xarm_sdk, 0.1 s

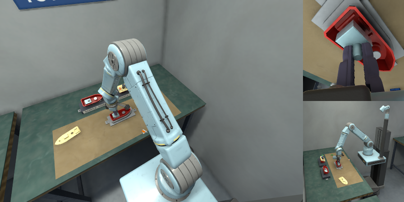R 541 101 64, 0 0 -100, 87 -49 0, 11. Base. Camera 8 145 714, 58 -34 -74, -50 -86 0
arm.set_servo_cartesian([541.5, 101.5, 64.5, 180.0, -0.1, 60.4])
arm.set_gripper_position(133)
base.move(0.0, 0.0, 0.0)

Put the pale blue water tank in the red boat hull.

arm.set_servo_cartesian([542.1, 99.4, 59.7, 180.0, 0.4, 60.9])
arm.set_gripper_position(0)
base.move(0.0, 0.1, 0.0)
